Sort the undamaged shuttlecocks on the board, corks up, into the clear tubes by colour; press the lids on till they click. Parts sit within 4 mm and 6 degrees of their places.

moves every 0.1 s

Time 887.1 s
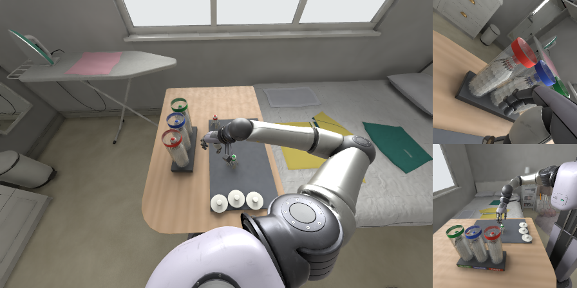C557 R497632325500600500409500542042t513512604i520567605m505567605r492534556e590582296 E479557

R514545443500483500500
R511545442500483500500
R509546441500482500500
R507546441499482500500
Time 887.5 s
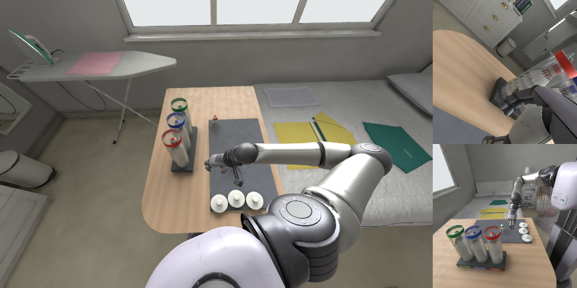C557 R501647308500600501403500525042t513512604i520567605m505567605r492534556e594582290 E479557

R505546442499483500500
R504544445500484500500e498519494
R504542449500485500500e498521494
R505535459500489500500
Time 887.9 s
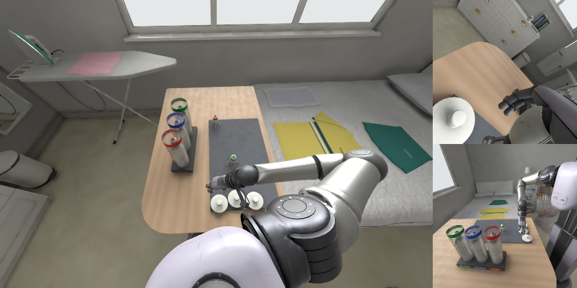C557 R503661290500600500400500507042t513512604i520567605m505567605r492534556e594587289 E479557

R505528469
R503517482
R501509491
hold
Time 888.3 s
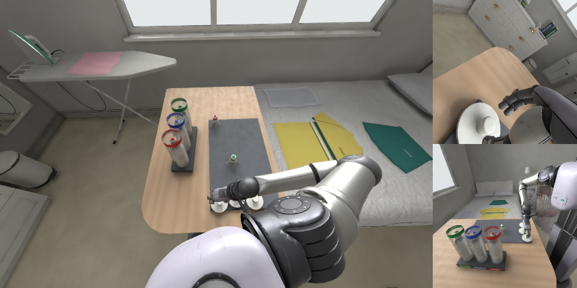C557 R505668283500600500400500501042t513512604i520567605m505567605r492534556e594591287 E479557

hold
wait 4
R499500501
hold
hold
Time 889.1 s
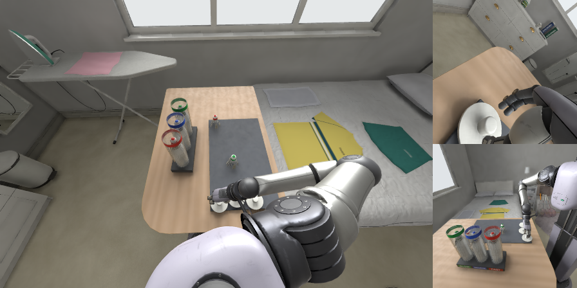C557 R505668283500600500400500501042t513512604i520567605m505567605r492534556e594591287 E479557

hold
R498508499t500504500i500496500m500496500
R498515498t500505500i500495500
R498519498m500496500e493509505
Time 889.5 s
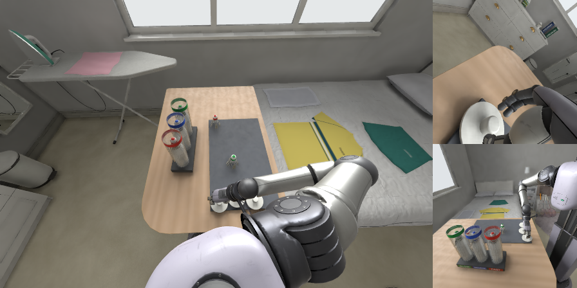C557 R504671283500600500400500501035t513515604i520563605m505564605r492534556e593592288 E479557

R499518499t500504500i500496500m500496500
R499512500t500504500i500496500m500496500
Ri500496500m500496500
Rt500504500i500496500m500496500
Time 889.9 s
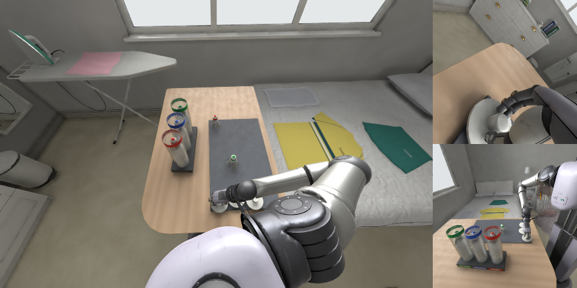C557 R504675283500600500400500501027t513519604i520559605m505559605r492534556e592594289 E479557

R499501500t500504500i500496500m500496500
Rt500504500i500496500m500496500
Rt500504500i500496500m500496500
Rt500502500i500496500m500496500
R499498501t500499500i500496500m500501500
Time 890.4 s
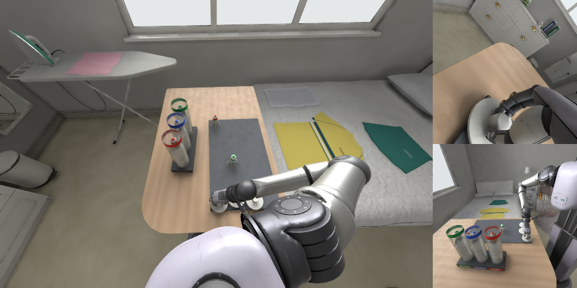C557 R504675283500600500400500501020t513522605i520554605m505555605r492534556e592594289 E479557

R497490506t500503499i500499499m500499499r500500499
R495480514500502500500t500504499r500500498e499488507
R492466526500507500500t500506499m500498500e501480509
R491455536500511500500i500499500r500500498
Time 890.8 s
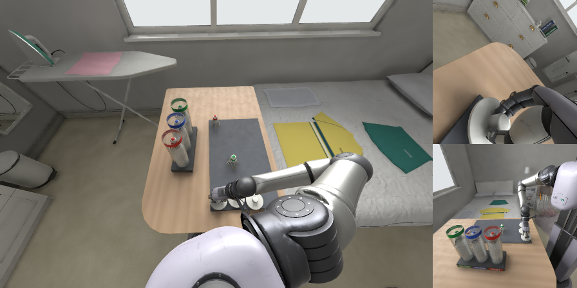C557 R503670286500600500400500503019t513522604i520554605m505555605r492534554e592591290 E479557

R491448544500515500500t500504499
R492444548500516500500
R492444551500517500500
R491444552500517500500
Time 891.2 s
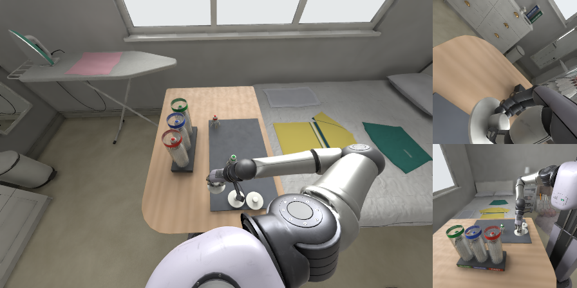C557 R501654301500600500402500520019t513523604i520554605m505555605r492534553e593584292 E479557

R489445553500517500500
R487446554500517500500
R485447555500517500500e488495517
R484448556500517500500
